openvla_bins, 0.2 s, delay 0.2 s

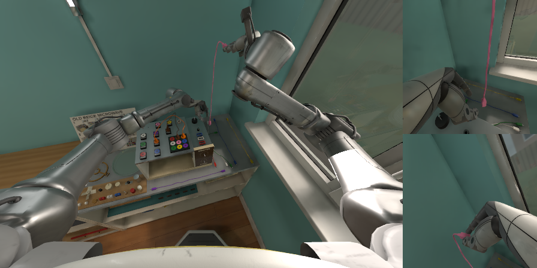R 100 -307 474, -58 -28 76, 72 -61 32, 2, tips 16 37 135, 17 60 135, 7 49 69, -11 47 61. L 23 -102 819, 41 77 49, -53 64 -56, 19, tips 14 -25 134, 16 -75 136, 7 -47 80, -11 -43 71. Base. Head 0 49. Camera 1636, 0 -66 -75

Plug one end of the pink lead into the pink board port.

129 128 128 128 128 128 0 128 128 128 128 128 128 128 128 128 128 128 128 135 134 127 128 131 131 5 128 122 127 129 132 127 128 128 127 128 128 127 128 128 128 128 128
